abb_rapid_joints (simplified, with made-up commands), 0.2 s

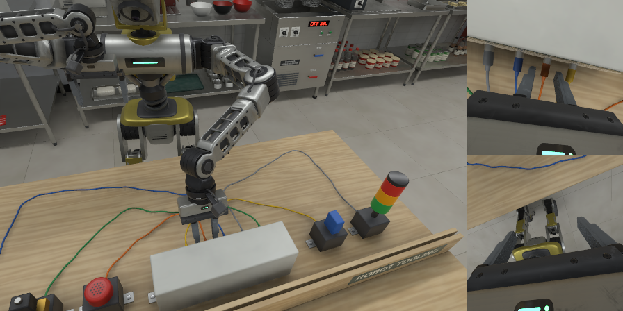R joints 121 41 -81 133 128 -95 95, 242 -116 252, 0 0 -100, 0 -100 0, 110. L joints 97 22 -112 72 -96 63 -118, 609 136 60, 35 5 -94, 15 -99 0, 34. Torso joints 406. Base. Camera 989 98 687, -72 17 -67, 18 98 6
T_ROB_R: MoveAbsJ [121.3,40.9,-81.0,132.7,127.5,-94.5,95.2], v10, fine, tool0;
T_ROB_R: g_MoveTo 110.0;
T_ROB_L: MoveAbsJ [97.4,21.8,-111.7,71.7,-95.8,63.4,-118.0], v10, fine, tool0;
T_ROB_L: g_MoveTo 34.1;
Set_torso [405.7];
Set_base [0.0,0.0,0.0];

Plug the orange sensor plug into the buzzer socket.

T_ROB_L: MoveAbsJ [102.1,26.2,-112.7,84.7,-99.8,65.1,-109.1], v300, fine, tool0;
T_ROB_L: g_MoveTo 74.1;
